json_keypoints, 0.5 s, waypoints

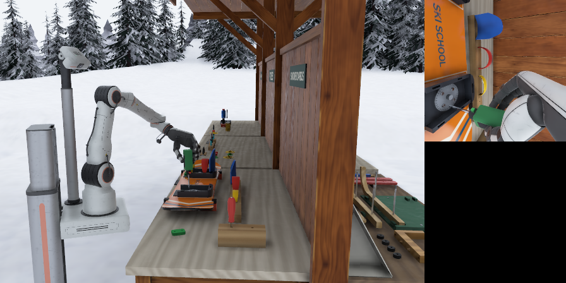R 521 156 236, -3 -75 -66, 100 1 -6, 36, tips 18 36 176, 30 94 178, 7 93 178, -17 92 173, -39 91 155. Base. Camera 46 -1780 677, 30 94 -17, 95 -30 0
{"arm": {"points": [524.7, 245.8, 315.2, 493.0, 155.6, 237.5, 549.2, 156.1, 234.4], "thumb": [17.7, 36.2, 176.3], "index": [30.2, 94.0, 177.8], "middle": [6.5, 93.5, 177.8], "ring": [-17.3, 92.1, 173.1], "little": [-38.5, 90.9, 155.2]}, "base": [0.0, 0.0, 0.000]}

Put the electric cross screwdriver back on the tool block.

{"arm": {"points": [537.3, 244.4, 329.1, 503.8, 157.2, 251.0, 544.6, 153.3, 248.6], "thumb": [16.7, 67.2, 167.3], "index": [29.5, 76.5, 172.3], "middle": [5.8, 84.6, 174.1], "ring": [-17.9, 88.7, 171.9], "little": [-38.6, 90.8, 155.2]}, "base": [-0.1, 0.1, 0.000]}
